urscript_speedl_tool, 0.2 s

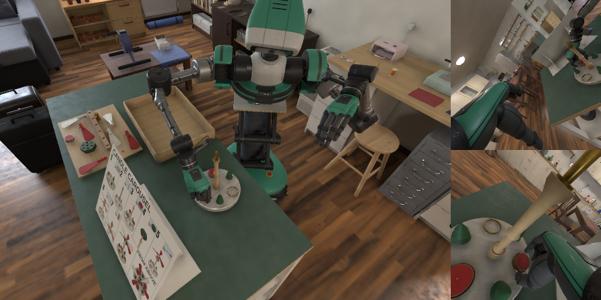R -66 791 485, 0 100 0, 54 0 -84, 30, tips 15 16 124, 15 78 125, 6 44 74, -10 40 66, -21 39 59. L 330 525 537, -9 90 -42, 70 35 62, 96, tips 15 12 123, 21 -106 124, 4 -106 125, -13 -107 122, -28 -104 102. Base. Camera 834, 2 74 67, 100 -2 0

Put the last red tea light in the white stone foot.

speedl(in_tool([-0.004, -0.013, -0.033, -0.01, -0.02, 0.02]), a=5) # right
rq_move(171) # right
set_thumb([0.000, 0.000, 0.000]) # right
set_index([0.000, 0.006, 0.000]) # right
set_middle([0.000, 0.000, 0.000]) # right
set_ring([0.000, 0.000, 0.000]) # right
set_little([0.000, 0.000, 0.000]) # right
speedl(in_tool([0.000, 0.000, 0.000, 0.00, 0.00, 0.00]), a=5) # left
rq_move(0) # left
set_thumb([0.000, 0.000, 0.000]) # left
set_index([0.000, 0.000, 0.000]) # left
set_middle([0.000, 0.000, 0.000]) # left
set_ring([0.000, 0.000, 0.000]) # left
set_little([0.000, 0.000, 0.000]) # left
set_base([0.000, 0.000, 0.00])
